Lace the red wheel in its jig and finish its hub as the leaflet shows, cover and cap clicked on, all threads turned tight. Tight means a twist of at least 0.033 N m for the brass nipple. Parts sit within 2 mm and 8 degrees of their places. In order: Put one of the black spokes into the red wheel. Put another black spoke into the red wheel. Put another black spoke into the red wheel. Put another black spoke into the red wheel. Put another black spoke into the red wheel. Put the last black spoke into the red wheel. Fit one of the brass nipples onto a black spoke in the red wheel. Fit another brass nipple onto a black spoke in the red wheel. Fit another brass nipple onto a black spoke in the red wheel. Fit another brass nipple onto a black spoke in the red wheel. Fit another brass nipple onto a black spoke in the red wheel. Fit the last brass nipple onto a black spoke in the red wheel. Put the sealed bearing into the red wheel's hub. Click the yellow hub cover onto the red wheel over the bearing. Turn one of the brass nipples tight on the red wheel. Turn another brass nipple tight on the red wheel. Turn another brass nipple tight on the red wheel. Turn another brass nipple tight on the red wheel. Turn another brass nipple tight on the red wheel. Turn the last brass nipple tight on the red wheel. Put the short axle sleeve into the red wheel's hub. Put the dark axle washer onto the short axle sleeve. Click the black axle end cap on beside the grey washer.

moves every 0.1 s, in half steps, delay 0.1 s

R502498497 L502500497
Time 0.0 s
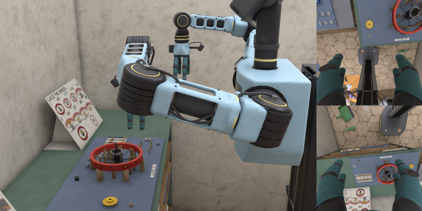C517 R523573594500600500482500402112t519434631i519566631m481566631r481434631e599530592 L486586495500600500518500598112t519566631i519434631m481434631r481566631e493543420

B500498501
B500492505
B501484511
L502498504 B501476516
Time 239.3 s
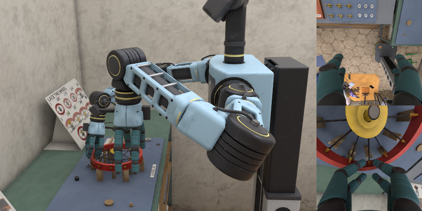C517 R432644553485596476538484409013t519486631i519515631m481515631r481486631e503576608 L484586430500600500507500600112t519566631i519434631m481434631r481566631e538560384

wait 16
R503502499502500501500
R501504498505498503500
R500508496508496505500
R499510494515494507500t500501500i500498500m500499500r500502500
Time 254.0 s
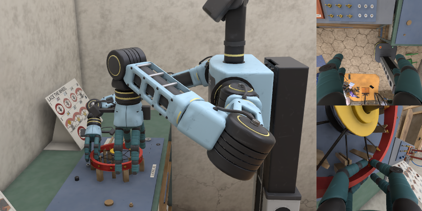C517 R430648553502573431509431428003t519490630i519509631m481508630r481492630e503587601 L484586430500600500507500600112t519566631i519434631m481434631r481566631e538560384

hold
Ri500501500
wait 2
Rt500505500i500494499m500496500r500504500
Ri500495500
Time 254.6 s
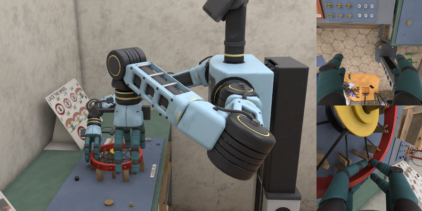C517 R430648553502573431509432428005t518490631i519511631m481510631r481490631e503587601 L484586430500600500507500600112t519566631i519434631m481434631r481566631e538560384

Ri500497500m500496500r500504500
Rt501502499i500496498m500498499r500502499
Rt501508495i500486493m500489494r500511494
Rt500514492i500477487m500480488r500520488
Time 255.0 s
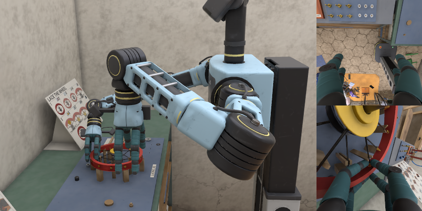C517 R430648553502573431509431428001t518492632i519509632m481507631r481493631e503587601 L484586430500600500507500600112t519566631i519434631m481434631r481566631e538560384

R503498499503498502500t500516491i500474485m500477486r500523486
R501496498512496507500
R500494496525492516500t500512494i500479488m500483490r500517490
R503492492544486525500t500507497i500487493m500490495r500510495
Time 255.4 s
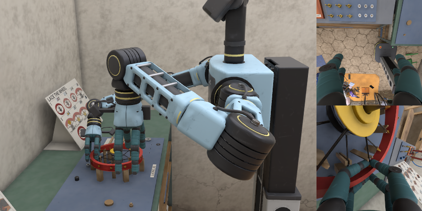C517 R430648553501575434512435425000t519494630i519508631m481505630r481495630e503586603 L484586430500600500507500600112t519566631i519434631m481434631r481566631e538560384

R504490490557480533500
R506490487565476536500t500509496i500484492m500487493r500513493
R507492488567476537500t500511495i500481490m500484492r500516492
R508494486567476537500t500513494i500479489m500482490r500518490
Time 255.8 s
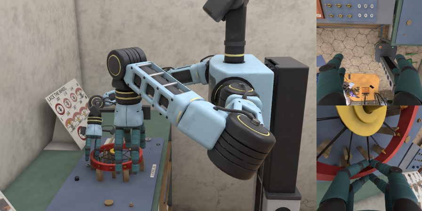C517 R431648552491592462531466411000t519493630i519508631m481506630r481494630e502578606 L484586430500600500507500600112t519566631i519434631m481434631r481566631e538560384

R508496486568476535500t500514493i501476487m500480488r500520488
R508498486568474535500t500515492i501475485m500478487r500521487
R508498486569474533500i501475486
R507500488572476533500i501476486e466472437
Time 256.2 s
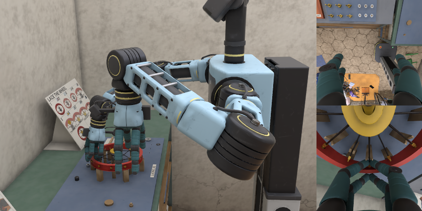C517 R432648551474597498547511412000t519493630i519508631m481505630r481495630e498571601 L484586430500600500507500600112t519566631i519434631m481434631r481566631e538560384

R507504488572476533500
R509506489573476531500
R508506491569478529500
R507506493558482524500
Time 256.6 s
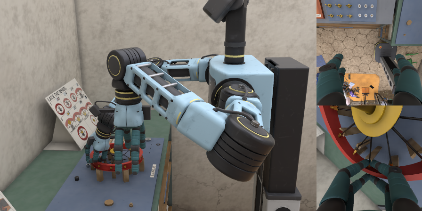C517 R432648549458586528552549430000t519493630i519508631m481505630r481495630e494569592 L484586430500600500507500600112t519566631i519434631m481434631r481566631e538561384

R505506496543488517500i501476485
R504504498524494510500i501476485
R503500499508498503500i501475485
R501498503487504494500i501476485
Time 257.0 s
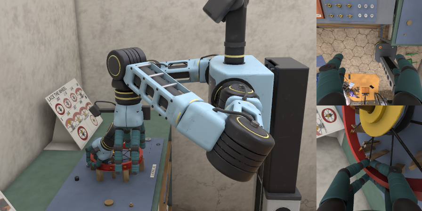C517 R433648549445569546550572452000t519493630i519508630m481505630r481495630e492570582 L484586430500600500507500600112t519566631i519434631m481434631r481566631e538561384

R500496504471510489500i502476485
R499494506462512486500i502476485
R497494505463512484500t499515492i502476485
R498494503474508489500i502476486
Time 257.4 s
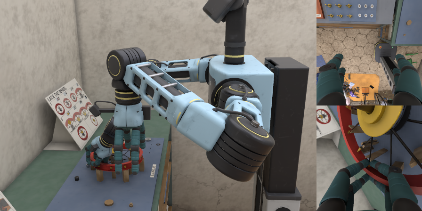C517 R433648549450577539551563442000t519493630i519507630m481505630r481495630e493569587 L484586430500600500507500600112t519566631i519434631m481434631r481566631e538561384

Ri502476486
Ri502476486
Ri502476485
Ri502475485
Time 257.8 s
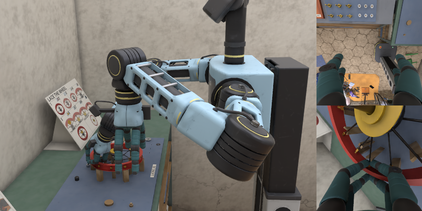C517 R432648549455584532552553433000t519493630i519508630m481505630r481495630e494569591 L484586430500600500507500600112t519566631i519434631m481434631r481566631e538561384

Rt500513494i502478488m500481489r500519489
Rt500506497i501489495m500491495r500509495
Rt500499500i500501500m500501500r500499500
Rt500497500i500503500m500503500r500497500
R502500501t500497500i500503500m500503500r500497500
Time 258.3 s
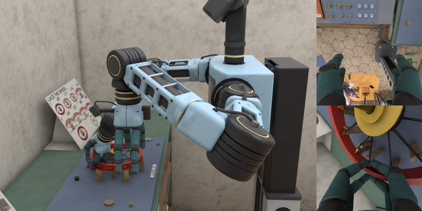C517 R432648549455584532552553433003t519491630i519510631m481507630r481493630e494569591 L484586430500600500507500600112t519566631i519434631m481434631r481566631e538561384

hold
hold
R505494503492504497500t500499500m500503500r500498500
R506490506479506492500t500497501i500502500m500504501r500496501
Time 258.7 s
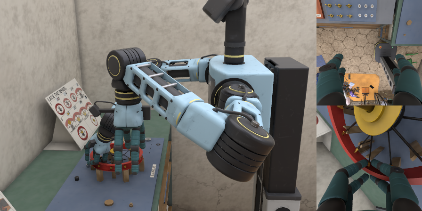C517 R432648549455584532552553433006t519489630i519511631m481509630r481491630e494569591 L484586430500600500507500600112t519566631i519434631m481434631r481566631e538561384

R505486510456516480500i500503500m500505501r500495501e519494549
R498486518432524469500
R494488525410532459500t500498500
R489492529396536452500t500501500i500499500m500500501r500500501
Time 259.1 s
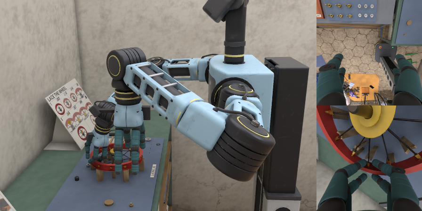C517 R433646550469594511549526417011t519487631i519514631m481513631r481487631e496569598 L484586430500600500507500600112t519566631i519434631m481434631r481566631e538560384

R487498529392538447500t500501500m500499500r500501500
R486506527394538446500r500501500
R488510519409532453500
R493514512426526464500
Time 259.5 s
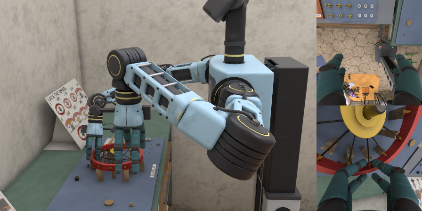C517 R431647553497587451524453415010t519487631i519513631m481513631r481487631e503580605 L484586430500600500507500600112t519566631i519434631m481434631r481566631e538560384

R497512505449518476500
R499510502469512485500t500502500i500498500m500498500r500502500
R501506498484506492500t500503499i500496499m500496499r500504499
Rt500502500i500499500m500499500r500501500
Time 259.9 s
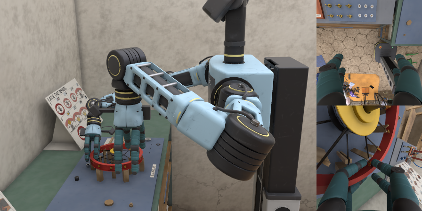C517 R430648554501574433511433427008t519488631i519512631m481512631r481488631e503586602 L484586430500600500507500600112t519566631i519434631m481434631r481566631e538560384

Rt500502499i500497499m500497499r500503499
Rt500503499i500496499m500496499r500504499
hold
hold
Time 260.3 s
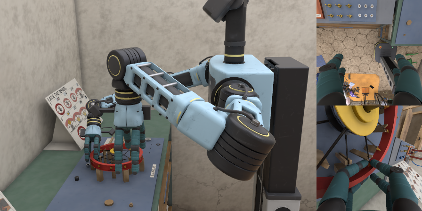C517 R430648553502573431509431428003t519491630i519510630m481509630r481491630e502587601 L484586430500600500507500600112t519566631i519434631m481434631r481566631e538560384

hold
Rt500504499i500494497m500496498r500504498
Rt500508497i500487494m500490495r500510495
Rt500512494i500481490m500484491r500516491
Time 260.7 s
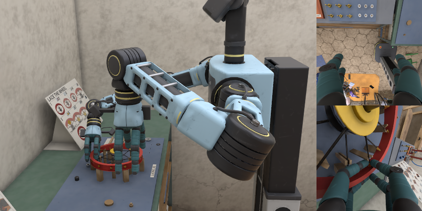C517 R430649553502573431509431428001t519492630i519509630m481507629r481493629e502587601 L484586430500600500507500600112t519566631i519434631m481434631r481566631e538560384

Ri500481490r500516491
R502498501503498502500t500512494i500481490m500484491r500516491
R504496500514496508500i500480490
R506494499527492517500i500480489m500483491r500517491
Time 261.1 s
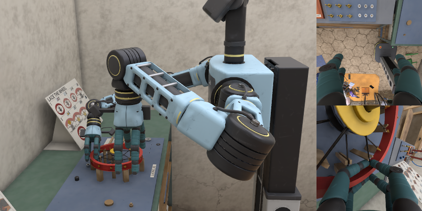C517 R430649553502573432510432427000t519493630i519508630m481505629r481495629e502587601 L484586430500600500507500600112t519566631i519434631m481434631r481566631e538560384

R506492494544486525500i500479489
R508492491555480532500t500512494
R509492489563476535500t500513493i500478487m500481489r500519489
R509492489567476537500i500477487
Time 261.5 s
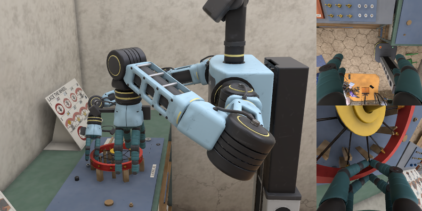C517 R431648552494588454526456414000t519493630i519508630m481505629r481495629e503581605 L484586430500600500507500600112t519566631i519434631m481434631r481566631e538560384

R507494488567476537500
R508496486568474535500
R508498486568474535500
R510500487569476533500
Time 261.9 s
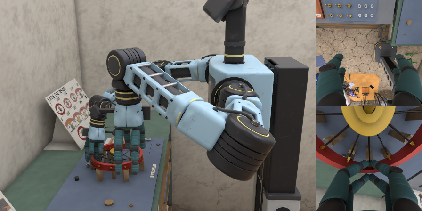C517 R431648551477597494546506411000t519493629i519508630m481505629r481495629e499571603 L484586430500600500507500600112t519566631i519434631m481434631r481566631e538560384

R510502487570476532500
R509504489570476532500
R509506489571476530500
R510506492569478529500e472500412
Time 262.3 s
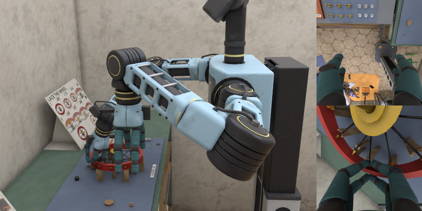C517 R432648549458586528553548430000t519493629i519508630m481505629r481495629e494568592 L484586430500600500507500600112t519566631i519434631m481434631r481566631e538560384

R509506494558482524500e478504418
R507504497543488517500
R506502499524494510500
R503500502508498503500
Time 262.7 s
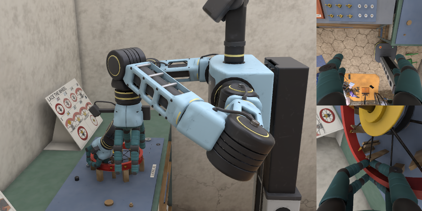C517 R433648549446571545551571451000t519493629i519508630m481505629r481495629e492568583 L484586430500600500507500600112t519566631i519434631m481434631r481566631e538560384

R501498503487504494500
R499496506471510489500
R499494506462512486500
R499494506463512487500
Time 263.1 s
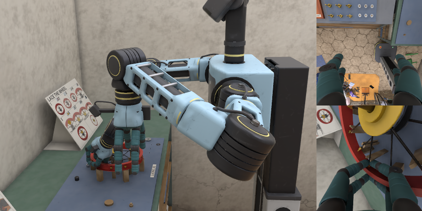C517 R433648549451578539552563442000t519493629i519508630m481505629r481495629e492568586 L484586430500600500507500600112t519566631i519434631m481434631r481566631e538560384

R500494504475508491500
hold
hold
R502498501498500499500
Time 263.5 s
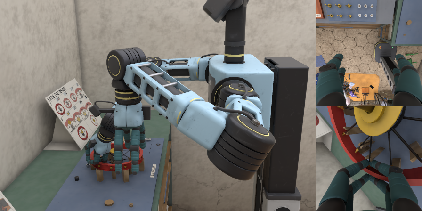C517 R432648549455583532552554433000t519493629i519508630m481505629r481495629e493568590 L484586430500600500507500600112t519566631i519434631m481434631r481566631e538560384

hold
hold
Rt500512494i500479488m500483490r500518490
Rt500506498i500490496m500492496r500508496
Rt500499500i500501500m500501500r500499500
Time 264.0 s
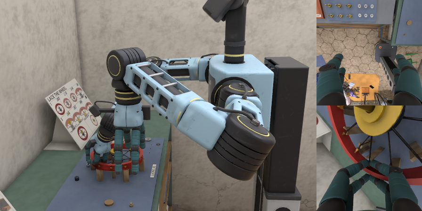C517 R432648549455584532552553433000t519493629i519508630m481505629r481495629e494568590 L484586430500600500507500600112t519566631i519434631m481434631r481566631e538560384

Rt500498500i500502500m500502500r500498500
hold
hold
hold
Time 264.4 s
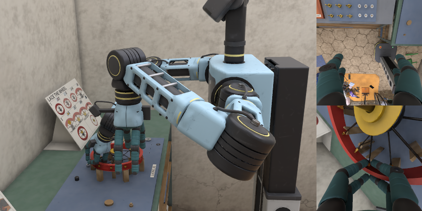C517 R432648549455584532552553433004t519491630i519510630m481508629r481492629e494568590 L484586430500600500507500600112t519566631i519434631m481434631r481566631e538560384

R503496502492502497500
R505490503481506493500t500499500i500501500m500501500r500499500
R504486509458514481500t500498500
R499486516433524468500t500499500
R492488524409532457500t500499500i500502500m500502500r500498500
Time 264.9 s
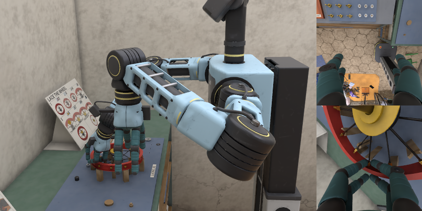C517 R433647549460588524552544427005t519490630i519511630m481508629r481492629e495567594 L484586430500600500507500600112t519566631i519434631m481434631r481566631e538560384

R489492529396538452500t500498501i500502501m500504502r500496502
R487498529391540449500m500504502r500496502
R488506528394538446500
R489512521409532453500
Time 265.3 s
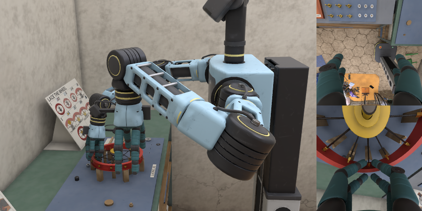C517 R432646552487596477538483409009t519488630i519513631m481511630r481489630e502574606 L484586430500600500507500600112t519566631i519434631m481434631r481566631e538560384

R493514512426526464500
R497512505449518476500
R502510501467510484500t500501500i500497500m500498500r500502500
R503506499484506492500i500496499m500496499r500504499
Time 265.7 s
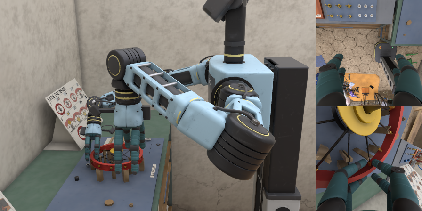C517 R430648554501577437514437423010t519487631i519513631m481512631r481487631e503584603 L484586430500600500507500600112t519566631i519434631m481434631r481566631e538560384

Rt500502499i500495498m500495498r500505498
Rt500502499i500495498r500505498
R503502499500500500500m500497499
hold
